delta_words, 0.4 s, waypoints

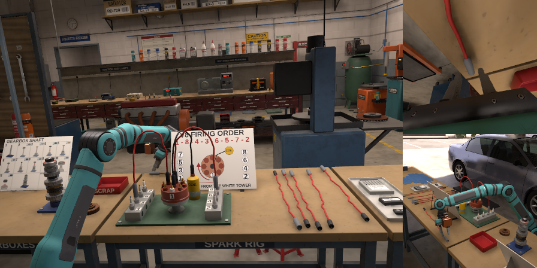R -305 562 1680, -47 87 11, -24 0 -97, 38. Base. Camera 598, -2 22 97, 100 7 0

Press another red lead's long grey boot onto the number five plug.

R down 27 near 1 tipaway 0 B500500500
